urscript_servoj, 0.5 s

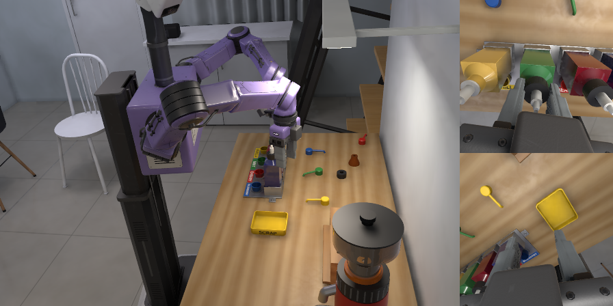R joints 153 43 37 120 -28 -84 108, 419 -200 231, 0 0 -100, -56 -83 0, 50. L joints 112 45 73 122 -48 -97 88, 401 122 162, 0 0 -100, -26 -96 0, 33. Torso joints 705. Base. Camera 370 -1279 905, -9 86 -51, 99 5 -10
servoj([2.6773, 0.7463, 0.6415, 2.0904, -0.4930, -1.4741, 1.8857]) # right
rq_move(119) # right
servoj([1.9545, 0.7888, 1.2738, 2.1323, -0.8326, -1.7006, 1.5363]) # left
rq_move(166) # left
set_torso([0.705])
set_base([0.000, 0.000, 0.0000])

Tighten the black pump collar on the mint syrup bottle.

servoj([1.7555, 0.8155, 1.4723, 2.1335, -0.8512, -1.8670, 0.4278]) # left
rq_move(193) # left
set_base([0.000, 0.000, -0.0002])
